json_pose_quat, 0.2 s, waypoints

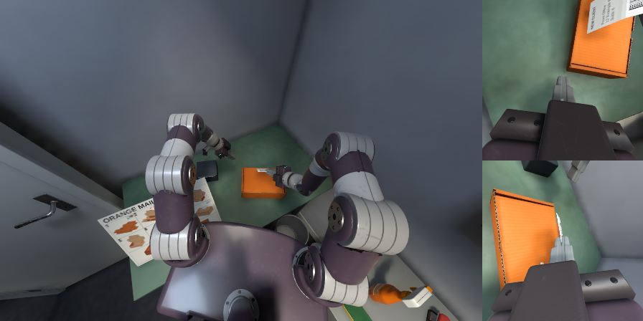R 463 -38 969, 53 64 -56, 64 14 76, 0. L 535 169 939, 12 -54 -83, -98 -19 -2, 0. Base. Head 12 54. Camera 15 15 1664, 57 12 -81, 20 -98 0
{"right": {"position": [0.463, -0.038, 0.969], "rotation": [0.064, 0.465, 0.751, 0.464], "gripper": 0.000}, "left": {"position": [0.535, 0.169, 0.939], "rotation": [0.176, 0.735, -0.614, 0.229], "gripper": 0.000}, "base": [0.000, 0.000, 0.000], "head": [0.202, 0.949]}

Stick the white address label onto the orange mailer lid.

{"right": {"position": [0.460, -0.063, 0.961], "rotation": [0.069, 0.473, 0.746, 0.463]}, "left": {"position": [0.509, 0.126, 0.929], "rotation": [0.207, 0.723, -0.607, 0.258]}}
